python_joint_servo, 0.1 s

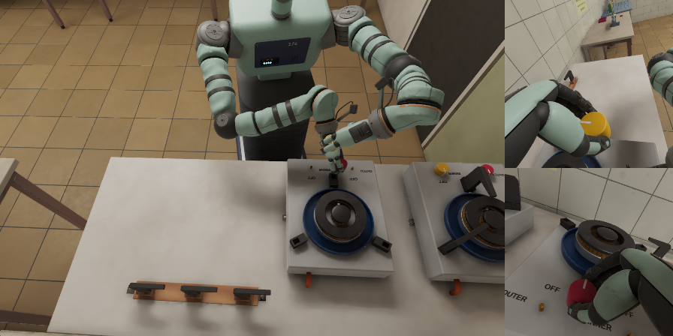R joints 85 16 -53 96 67 -118 147, 552 120 921, 16 44 -88, 94 -34 0, 29, tips 13 18 104, 18 59 105, 3 59 105. L joints 105 36 -41 50 150 -116 27, 590 45 1100, -43 -19 -88, -40 92 -1, 29, tips 13 -17 104, 17 -58 105, 3 -59 105. Torso joints 156. Base. Camera 986 -174 1673, -52 3 -85, 12 99 -4
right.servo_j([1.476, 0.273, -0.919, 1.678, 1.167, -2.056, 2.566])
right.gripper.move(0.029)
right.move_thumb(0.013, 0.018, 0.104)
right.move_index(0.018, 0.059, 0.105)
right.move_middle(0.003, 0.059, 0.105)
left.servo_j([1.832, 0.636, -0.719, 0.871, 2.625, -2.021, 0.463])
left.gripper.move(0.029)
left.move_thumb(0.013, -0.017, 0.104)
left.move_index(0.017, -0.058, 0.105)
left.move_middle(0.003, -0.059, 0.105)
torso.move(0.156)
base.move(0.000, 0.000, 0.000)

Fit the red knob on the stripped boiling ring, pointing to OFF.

right.servo_j([1.472, 0.280, -0.916, 1.687, 1.168, -2.056, 2.566])
right.gripper.move(0.014)
right.move_thumb(0.014, 0.033, 0.101)
right.move_index(0.017, 0.050, 0.103)
right.move_middle(0.004, 0.053, 0.103)
left.servo_j([1.837, 0.630, -0.721, 0.867, 2.622, -2.020, 0.464])
left.gripper.move(0.014)
left.move_thumb(0.014, -0.034, 0.100)
left.move_index(0.017, -0.047, 0.102)
left.move_middle(0.004, -0.054, 0.103)
base.move(-0.002, 0.028, -0.001)
